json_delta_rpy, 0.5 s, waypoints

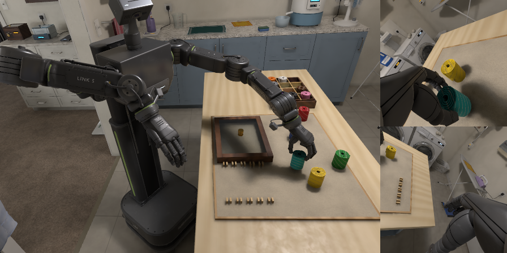R 503 -266 269, 0 0 -100, 100 0 0, 81, tips 13 -10 103, 18 89 104, 3 90 105, -11 90 102, -24 88 86. L 732 151 82, 0 0 -100, -100 -3 0, 44, tips 13 -10 105, 20 -67 105, 6 -67 105, -8 -34 51, -18 -33 46. Base. Camera 903 -594 723, -56 58 -59, 75 66 -7

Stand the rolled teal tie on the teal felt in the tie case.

{"right": {"position": {"x": -0.6, "y": 0.0, "z": 0.3}}, "left": {"position": {"x": -44.4, "y": 83.5, "z": 70.1}, "rotation": {"roll": -0.4, "pitch": -0.1, "yaw": 2.4}, "grip": 0.36, "thumb": {"thumb_x": 0.9, "thumb_y": -13.2, "thumb_z": -1.2}, "index": {"index_x": -1.0, "index_y": 5.0, "index_z": -1.0}, "middle": {"middle_x": -0.1, "middle_y": 6.4, "middle_z": -1.1}, "ring": {"ring_x": 0.1, "ring_y": -1.0, "ring_z": -3.1}, "little": {"little_x": -0.2, "little_y": -1.2, "little_z": -3.0}}, "base": {"forward": 0.1, "left": 0.0, "turn_left": 0.0}}
